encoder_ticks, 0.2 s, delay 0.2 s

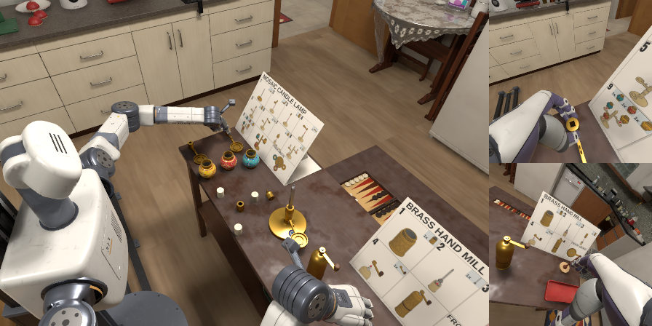R joints 78 48 -43 98 61 -99 34, 600 -290 311, 0 0 -100, 100 0 0, 96, tips 15 -12 123, 21 106 124, 4 106 125, -13 107 122, -28 104 102. L joints 33 75 -41 85 39 -74 128, 532 651 45, 47 2 -88, 25 -96 12, 19, tips 14 -29 124, 24 -62 125, 7 -64 125, -10 -41 60, -21 -40 54. Torso joints 584. Base. Camera 360 -503 1044, 15 68 -72, 98 -21 0
2933,2599,1559,3166,2737,918,2438,96,15,-12,123,21,106,124,4,106,125,-13,107,122,-28,104,102,2426,2904,1584,3017,2492,1202,3510,19,14,-29,124,24,-62,125,7,-64,125,-10,-41,60,-21,-40,54,584,0,0,2048

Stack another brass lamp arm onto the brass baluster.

2932,2600,1559,3167,2738,918,2438,96,15,-12,123,21,106,124,4,106,125,-13,107,122,-28,104,102,2463,2960,1622,3133,2572,1199,3363,3,18,-53,115,22,-51,121,6,-52,120,-10,-42,57,-21,-41,52,584,0,0,2048
